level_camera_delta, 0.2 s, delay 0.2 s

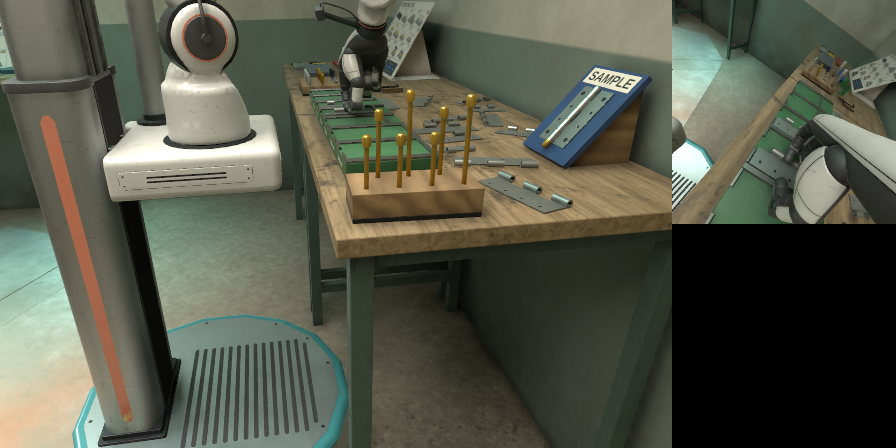R 30 256 1132, -5 99 -16, -15 15 98, 15, tips 24 41 155, 25 90 157, 9 64 89, -14 61 79, -31 59 72. Base. Camera 1118, -1 43 90, 100 2 0

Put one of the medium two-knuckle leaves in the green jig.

R500500500500500500505t499496500i499505500m500499504r500498502l500499502
